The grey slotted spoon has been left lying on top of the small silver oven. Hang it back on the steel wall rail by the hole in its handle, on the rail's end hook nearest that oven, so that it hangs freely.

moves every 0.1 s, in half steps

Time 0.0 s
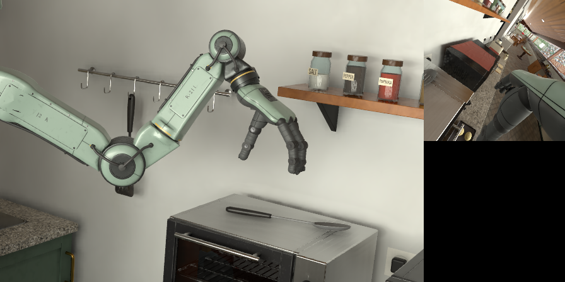C512 R540583626500600500583500445116t519487648i527625649m505626650r484626645e459592635

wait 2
Ri501500500m501500500r500488501
Ri502500500m502500500r500451492
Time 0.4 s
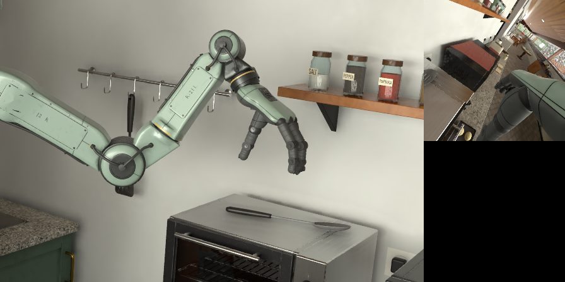C512 R540583626500600500583500445116t519487648i527625649m505626650r484624646e459592635

Ri503500500m502500500r502429465
Rm502500500r503438437
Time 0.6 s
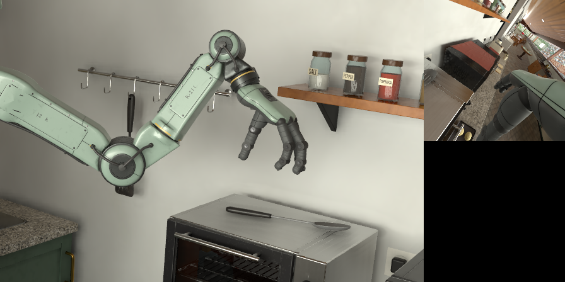C512 R540583626500600500583500445116t519487648i529625649m507626650r483578637e459592635

Rr503470443
hold
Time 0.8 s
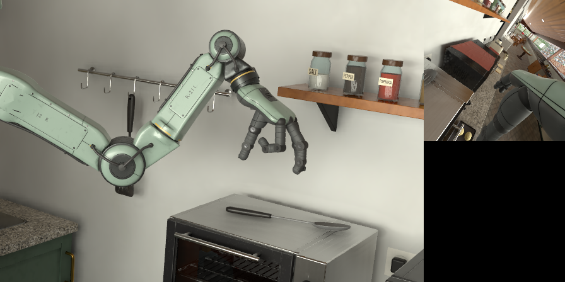C512 R540583626500600500583500445116t519487647i530625649m508626650r487548589e459592635

Rr500500491
Ri500499500r500500498
